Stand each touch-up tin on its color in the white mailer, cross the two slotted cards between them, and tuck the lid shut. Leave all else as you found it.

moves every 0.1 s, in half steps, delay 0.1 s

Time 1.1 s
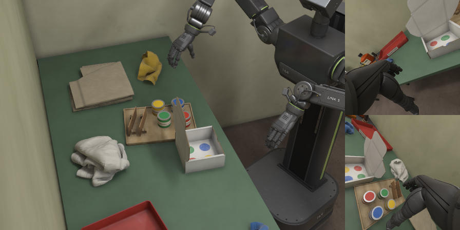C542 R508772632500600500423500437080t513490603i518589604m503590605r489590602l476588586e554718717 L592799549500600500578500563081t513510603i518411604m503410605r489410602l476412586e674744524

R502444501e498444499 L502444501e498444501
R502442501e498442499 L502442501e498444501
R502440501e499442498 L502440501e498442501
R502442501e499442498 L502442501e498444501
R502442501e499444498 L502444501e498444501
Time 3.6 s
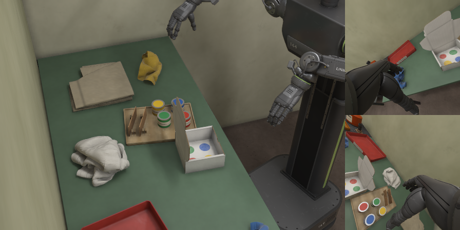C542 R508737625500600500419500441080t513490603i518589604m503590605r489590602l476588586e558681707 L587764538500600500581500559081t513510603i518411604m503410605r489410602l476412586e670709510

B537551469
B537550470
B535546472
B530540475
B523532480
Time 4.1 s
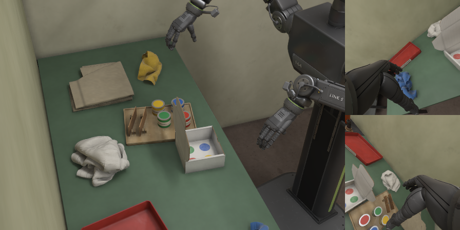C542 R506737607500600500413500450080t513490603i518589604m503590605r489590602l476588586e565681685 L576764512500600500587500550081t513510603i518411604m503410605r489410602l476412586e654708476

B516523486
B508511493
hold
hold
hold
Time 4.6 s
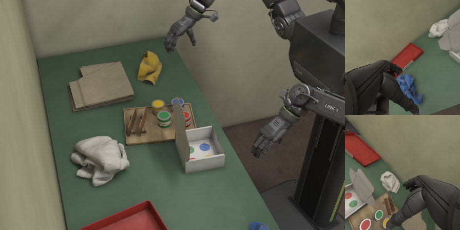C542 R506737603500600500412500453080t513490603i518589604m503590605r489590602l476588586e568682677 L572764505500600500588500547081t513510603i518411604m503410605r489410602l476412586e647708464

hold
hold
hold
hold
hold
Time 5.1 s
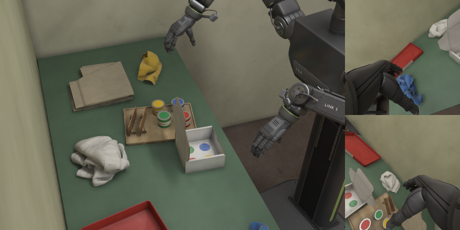C542 R505737602500600500412500453080t513490603i518589604m503590605r489590602l476588586e568681676 L572764505500600500588500547081t513510603i518411604m503410605r489410602l476412586e647708464

hold
hold
hold
hold
Rm500498500
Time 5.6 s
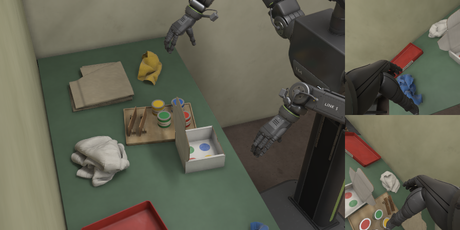C542 R506737603500600500412500453080t513490603i518589604m503590605r489590602l476588586e568681676 L572764505500600500588500547081t513510603i518411604m503410605r489410602l476412586e647708464

Ri498500500m500483498r500489501l500497502
Ri496500500m500460486r500467495l501480506
Ri496500500m501453466r501449473l505453495
Ri497500500m502467462r502458459l506449470
Rm501487473r502480461l504469461
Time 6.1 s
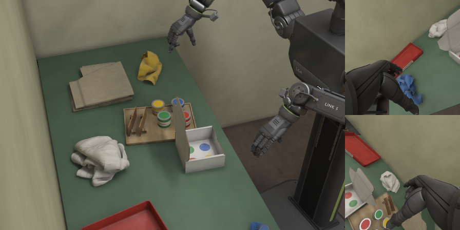C542 R506737603500600500412500453063t513490603i514589604m504543582r490544587l480551588e568681676 L572764505500600500588500547081t513510603i518411604m503410605r489410602l476412586e647708464

Rr501495482l501493471
Rm500500496l500500490
Rr500500497l500500496
R501502504l500500498
R493510514501498502500r500500498
R484528531501496504500r500500499e490536525
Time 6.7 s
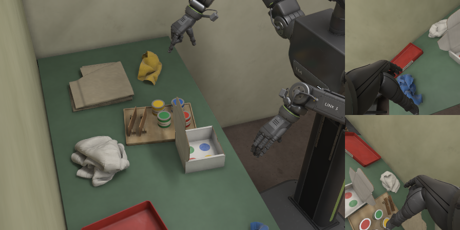C542 R506737603500600500412500453061t513489603i513589604m505537563r492534557l482532551e568681677 L572764505500600500588500547081t513510603i518411604m503410605r489410602l476412586e647708464

R470552550500494506500e485564543
R460580569500492508500e481596559
R457612580503488510500e481626567
R462644583505486511500e486654570
R475672575508482512500e492676562
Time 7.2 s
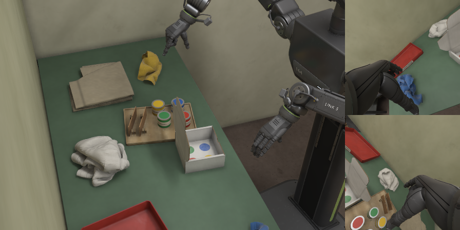C542 R499748613496600500414497449061t513489603i513589604m505537563r492533556l482532550e565695685 L572764505500600500588500547081t513510603i518411604m503410605r489410602l476412586e647708464

R492694556508480512500e504694553
R513706532508476512500e513702534
R533708506508474512500e525706514
R547698481507474511500e534698497
R559680464507474511500e541682483
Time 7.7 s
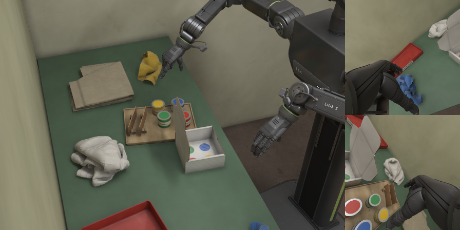C542 R496786623488599503422493437061t513489603i513589604m505537563r492533556l482532550e565732695 L572764505500600500588500547081t513510603i518411604m503410605r489410602l476412586e647708464

R561654450505478511500e542658472
R556624448503482510500e539628469
R548590454502486508500e533596470
R533556468
hold
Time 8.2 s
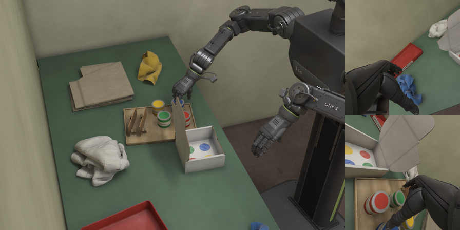C542 R506816615481598504433490427061t513489603i513589604m505537563r492533556l482532550e573762691 L572764505500600500588500547081t513510603i518411604m503410605r489410602l476412586e647708464

R509512494
hold
hold
hold
hold
hold
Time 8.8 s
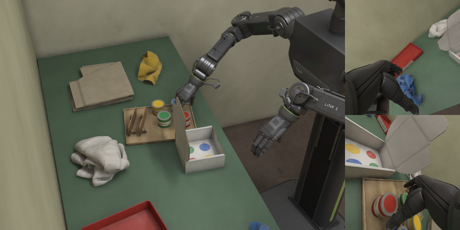C542 R508820613480598504434490425061t513489603i513589604m505537563r492533556l482532550e575767689 L572764505500600500588500547081t513510603i518411604m503410605r489410602l476412586e647708464

R502496501
R504496501
R504496501
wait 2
R502514499
R502530501
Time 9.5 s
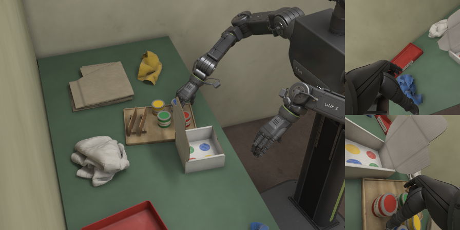C542 R509820613480598504434490425061t513489603i513589604m505537563r492533556l482532550e575766690 L572764505500600500588500547081t513510603i518411604m503410605r489410602l476412586e647708464

R504542501
R502546501
R504544499
R502538499t500503501i500498501
R502526501t500505501i500496501
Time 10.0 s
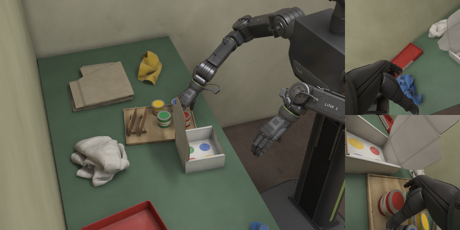C542 R509828613480598504434490425061t513489603i513589604m505537563r492533556l482532550e577770688 L572764505500600500588500547081t513510603i518411604m503410605r489410602l476412586e647708464

R502514501
Rt500505501i500495501
Rt500506500i500498500
R502500499i500500499
R502500499t500504500i500502499
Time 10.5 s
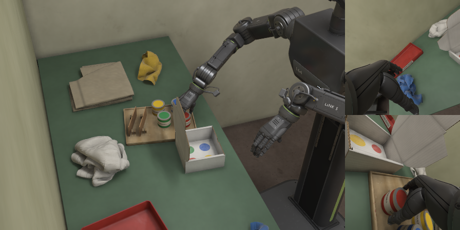C542 R509831613480598504434490425045t513499605i513578607m505537562r492533556l482532550e577772687 L572764505500600500588500547081t513510603i518411604m503410605r489410602l476412586e647708464

Rt500504500
Rt500505500i500503498
Ri500507498
Rt500504500i500508498
Rt500504500
hold
Rt499500500
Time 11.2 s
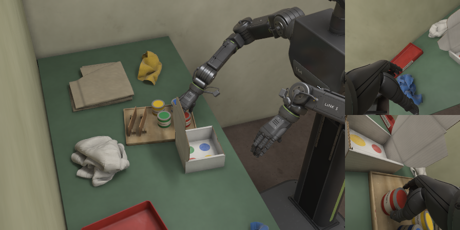C542 R509831613480598504434490425041t513506605i513584606m505537562r492533556l482532550e577772687 L572764505500600500588500547081t513510603i518411604m503410605r489410602l476412586e647708464

Rt500504500i500496501r500500499l500500499
Rt500513499i500487502m501500497r500500498l501500498
Rt501521498i500479502r500500497
Rt501520497i500481501l501500498
Rt502522496i501483500m500500497r500500497l501500498
Ri501485500l501500498
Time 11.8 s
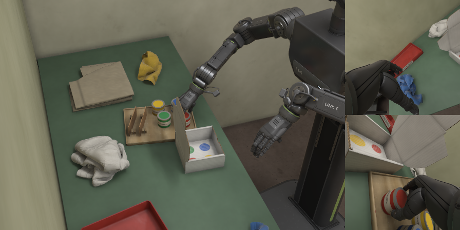C542 R509831613480598504434490425034t512509605i513574607m506537560r492533553l483533548e577772687 L572764505500600500588500547081t513510603i518411604m503410605r489410602l476412586e647708464

R502490499i501486500m500500497r500500498l500500498
R503470497m500500497r500500498l500500498
R504446482
R508424461i500486500m500500498r500500498l500501498
R513414434
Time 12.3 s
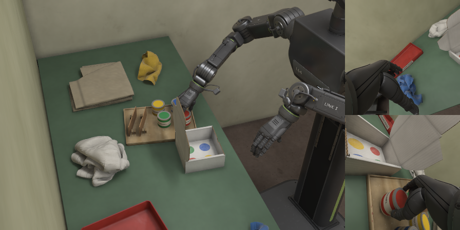C542 R509826612481598504434490425034t513508605i513574608m506537555r492533550l482533545e577771687 L571764505500600500588500547081t513510603i518411604m503410605r489410602l476412586e647708464

R517412410m500501498r500501498
R523424392
R525440379
R527462370502500499500
R526482365
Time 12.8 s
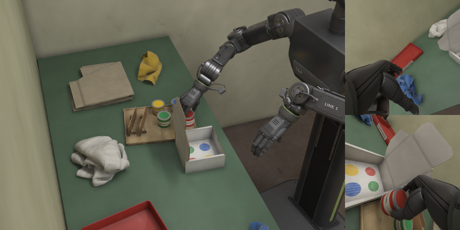C542 R513812593481598504434490425035t513508605i513574608m506538553r492534548l482534544e571777678 L572764505500600500588500547081t513510603i518411604m503410605r489410602l476412586e647708464

R523498363
R521508364
R518512375
R514512397
R509508427
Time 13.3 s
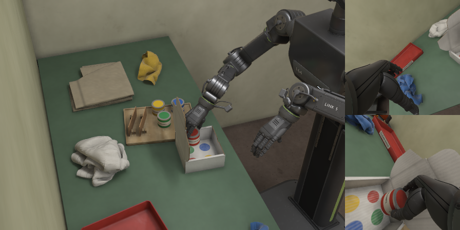C542 R517813567481598505434491425035t513508605i513574608m506538553r492534548l482534544e565789653 L572764505500600500588500547081t513510603i518411604m503410605r489410602l476412586e647708464

hold
R504500484
R503498497t500524496r500501499l500501499
hold
hold
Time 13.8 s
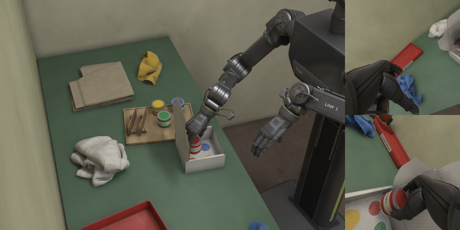C542 R518814560481598505434491425035t513508605i513574608m506538553r492535548l482534543e565792644 L572764505500600500588500547081t513510603i518411604m503410605r489410602l476412586e647708464

R502516501
R502536501499500498500i501487500r499501500l500501500
R505558503
R503568503
R503568503
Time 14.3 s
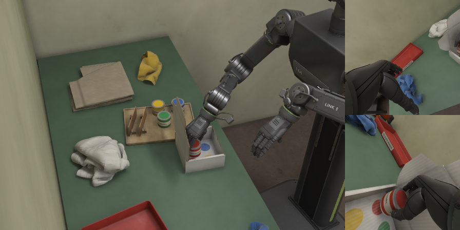C542 R518820560482598505434491425035t512509605i513574608m506538553r491536547l482535543e566793644 L572764505500600500588500547081t513510603i518411604m503410605r489410602l476412586e647708464

R502562501
R502548501
R502536501t502518498i500490501
R502520501t501506500i500497501
Rt500499500i500501500
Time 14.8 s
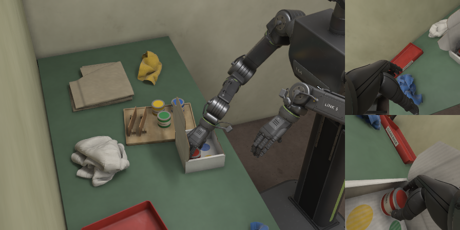C542 R518831560482598505434492425035t512509605i513574608m506538553r491536547l482535543e570795645 L572764505500600500588500547081t513510603i518411604m503410605r489410602l476412586e647708464

Rt500499500i500502500
Rt500499500i500503500
Rt500498500i500503500
Rt500498500
Rt500497500i500502500m500500501r500500501l500499501
Rt500493500i499505499m500499505r500499504l500500502
R501486502t500492500i499506499m500498506r500499503l500499503
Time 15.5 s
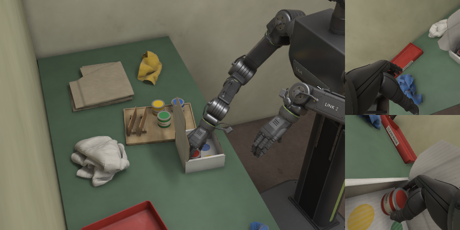C542 R518832560482598505434491425040t512504605i513577607m506538553r491536548l482535543e570795644 L572764505500600500588500547081t513510603i518411604m503410605r489410602l476412586e647708464

R501460502t501495500m500499506r500499505l501498505
R503446518502498501500m500500505r500499504
R504446546505498503500i500500499r500499504l500500502
R505456581505496503500i500500499r500500502l500500501
R503464613507496502500i500501499l500500501
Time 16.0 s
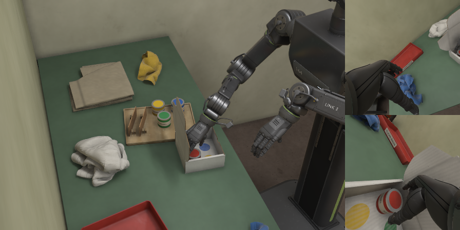C542 R518825562481598506435492425048t513497605i513580606m506536562r491534554l482533548e569794647 L572764505500600500588500547081t513510603i518411604m503410605r489410602l476412586e647708464

R501470634507496502500t500501500i500502499e503444626
R495472644507494504500t500505501i500502500
R486476647507494504500t500501500i500506499
R475480646507494504500t500502500i500503499
R457484640509492504500t500510500i500493501m500500499r500500499l501500499
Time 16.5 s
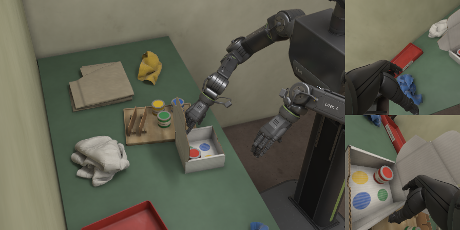C542 R517819587478597509437493422046t513500605i513580607m506537562r491534555l482533549e570783671 L572764505500600500588500547081t513510603i518411604m503410605r489410602l476412586e647708464

R437490629509490504500t501519500i501483502m500500497r500500497l501500498
R413498606512488505500t500496499i500507498m500500501r500500501l500500501
R390506575514486507500i500511497
R383510544514486507500i499512497r500500502
R397512517512488505500i500505498
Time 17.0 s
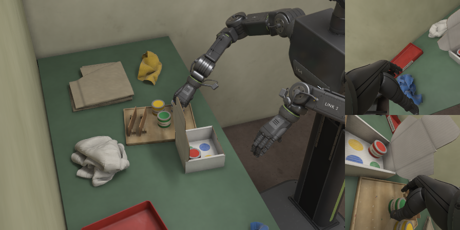C542 R503818611474596514443497418040t513503605i513575607m506536562r491534555l482533550e568765686 L572764505500600500588500547081t513510603i518411604m503410605r489410602l476412586e647708464

R426508501507492504500t500498500i500504498
R460504496i500504498
Ri500504498
R498500499i500504498
Ri500504498
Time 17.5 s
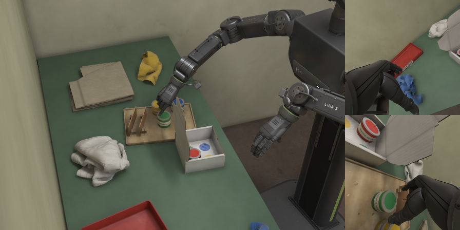C542 R489820613472594517448500415046t513498604i513577607m506537563r491534556l482533550e562767680 L572764505500600500588500547081t513510603i518411604m503410605r489410602l476412586e647708464

Ri500504498
Ri500504498
hold
R502506499i500503498
R502520499i500503498
R502534499i500503498
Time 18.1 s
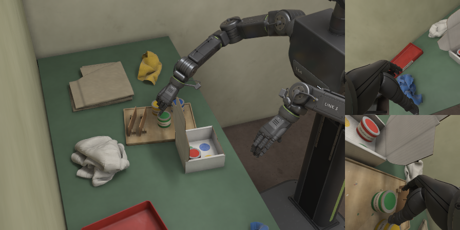C542 R488820613471594517448500415046t513498604i513577607m506537563r491534556l482533550e562767680 L572764505500600500588500547081t513510603i518411604m503410605r489410602l476412586e647708464

R502542499i500504498
R502544499i500504498
R502540499i500504498
R502530499t500505500i500504498
R502518499i500504498
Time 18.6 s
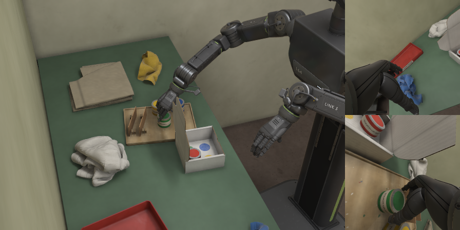C542 R488828612471594517448500415046t513498604i513577607m506537563r491534556l482533550e563770677 L572764505500600500588500547081t513510603i518411604m503410605r489410602l476412586e647708464

R502508501t500505500i500503498
Rt500505500i500503498
Rt500505500i500503498
Ri500505498
Rt500504500i500508498
Rt500503500i500504499m500500499
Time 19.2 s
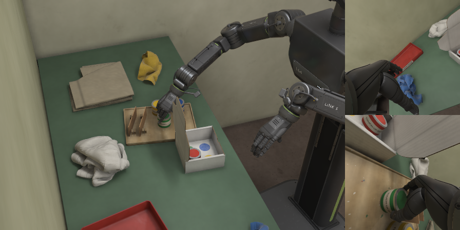C542 R488830613471594517448500415038t513506604i513578607m506537563r491534556l482533550e563772677 L572764505500600500588500547081t513510603i518411604m503410605r489410602l476412586e647708464

Rt500510500i500495501m500500498r500500498l501500498
Rt501518499i501485502m500500497
Rt501521497i501482501m500500497r500500497l501500498
Rm500500497l500500498
Rt501521496i500483499m500500497r500500498l500500498
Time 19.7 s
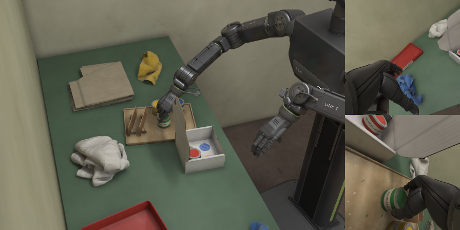C542 R488830613471594517448500415032t513511605i513574608m506537559r492534553l483533548e563771677 L572764505500600500588500547081t513510603i518411604m503410605r489410602l476412586e647708464

R502496499r500500498l500500498
R504478499m500500497r500500498l500500498
R509456502t501519497i501482500r500500498
R530434504
R555420504t501518497m500500498r500501498l500501498
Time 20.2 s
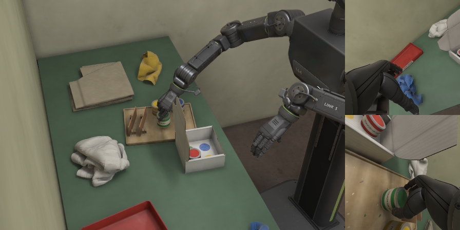C542 R489827613471594517448500415031t513513605i513576607m506537555r492533550l482533545e563771678 L571764505500600500588500547081t513510603i518411604m503410605r489410602l476412586e647708464

R581416495t501521495i502478497
R596416478
R596426449m500501499r500501498l500501499
R586438421
R567460395
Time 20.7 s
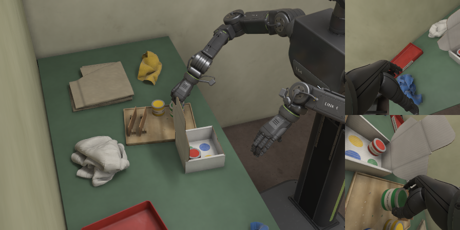C542 R504812609471594518448500415030t513513605i514575606m506537553r492535548l482535543e566762686 L572764505500600500588500547081t513510603i518411604m503410605r489410602l476412586e647708464

R550478377
R533498369
R525512369
R517520388
R513520411
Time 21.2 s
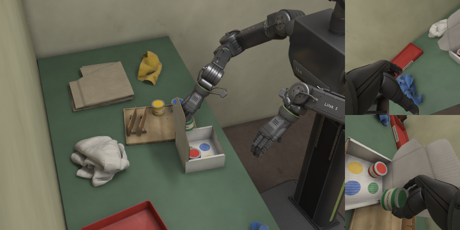C542 R512810585472594518448500415030t513513604i514575606m506538553r492535547l482535543e562777670 L572764505500600500588500547081t513510603i518411604m503410605r489410602l476412586e647708464

R508514446
hold
hold
hold
hold
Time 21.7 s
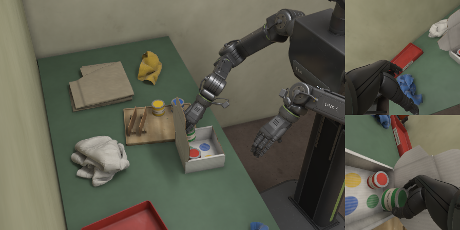C542 R514813576471594518448500415030t513513604i514575606m506538553r492535547l482535543e561783659 L572764505500600500588500547081t513510603i518411604m503410605r489410602l476412586e647708464

hold
R505516503
R506538507
R506558509
R504570507
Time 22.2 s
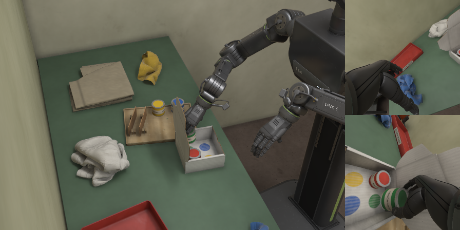C542 R514817576471594518448500415030t513513604i514575606m506538553r492535547l482535543e562784659 L572764505500600500588500547081t513510603i518411604m503410605r489410602l476412586e647708464

R503570505
R502564501
R504550501
R502536499t501516497i500484500r500501500
R502522501t500505499i500495500
